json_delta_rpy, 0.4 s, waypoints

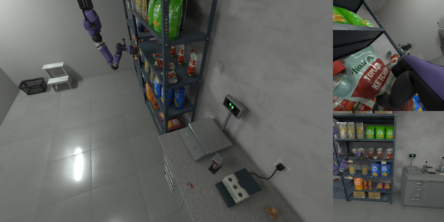R 380 396 437, 19 97 -18, 97 -17 15, 41, tips 16 11 123, 20 68 123, 4 65 124, -13 69 120, -28 61 108. Base. Camera 2029 85 1101, -65 26 -71, 38 93 0

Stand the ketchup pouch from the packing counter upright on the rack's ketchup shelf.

{"arm": {"position": {"x": 0.3, "y": 0.0, "z": 0.6}, "rotation": {"roll": -0.2, "pitch": 0.0, "yaw": 0.0}, "grip": 0.26, "thumb": {"thumb_x": -1.1, "thumb_y": 8.9, "thumb_z": -1.9}, "index": {"index_x": 0.3, "index_y": -5.4, "index_z": -1.0}, "middle": {"middle_x": 0.2, "middle_y": -3.4, "middle_z": -1.4}, "ring": {"ring_x": 0.2, "ring_y": -2.0, "ring_z": -0.4}, "little": {"little_x": 0.4, "little_y": -1.3, "little_z": 0.0}}, "base": {"forward": -107.3, "left": 1.8, "turn_left": 0.1}}
